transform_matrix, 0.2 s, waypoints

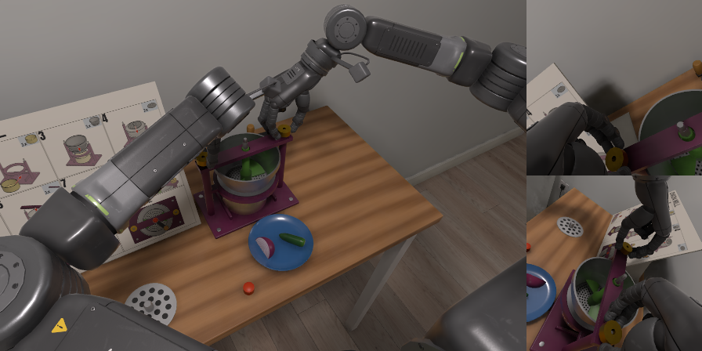R 533 -17 186, 0 0 -100, 17 99 0, 22, tips 14 28 124, 24 65 125, 7 65 125, -10 40 66, -21 39 59. L 535 160 187, 0 0 -100, -99 -14 0, 20, tips 16 -28 124, 23 -63 124, 6 -64 124, -10 -41 63, -21 -40 57. Base. Camera 73 301 666, 57 -34 -75, -48 -87 2
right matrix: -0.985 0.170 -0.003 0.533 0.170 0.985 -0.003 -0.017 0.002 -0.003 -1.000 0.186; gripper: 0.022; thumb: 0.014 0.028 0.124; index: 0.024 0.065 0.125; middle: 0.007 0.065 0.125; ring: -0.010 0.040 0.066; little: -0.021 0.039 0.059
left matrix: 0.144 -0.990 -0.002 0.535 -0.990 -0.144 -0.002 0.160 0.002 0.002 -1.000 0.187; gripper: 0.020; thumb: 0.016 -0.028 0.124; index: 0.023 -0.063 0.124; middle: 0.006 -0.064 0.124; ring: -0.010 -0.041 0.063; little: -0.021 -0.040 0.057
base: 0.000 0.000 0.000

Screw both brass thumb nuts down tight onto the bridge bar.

right matrix: -0.816 0.578 -0.004 0.533 0.578 0.816 -0.002 -0.016 0.002 -0.004 -1.000 0.187; gripper: 0.006; thumb: 0.017 0.043 0.120; index: 0.022 0.058 0.123; middle: 0.006 0.059 0.122; ring: -0.010 0.040 0.064; little: -0.020 0.039 0.056
left matrix: -0.296 -0.955 -0.003 0.537 -0.955 0.296 -0.001 0.162 0.002 0.002 -1.000 0.187; gripper: 0.005; thumb: 0.017 -0.043 0.119; index: 0.022 -0.059 0.123; middle: 0.006 -0.060 0.123; ring: -0.010 -0.041 0.060; little: -0.021 -0.040 0.055
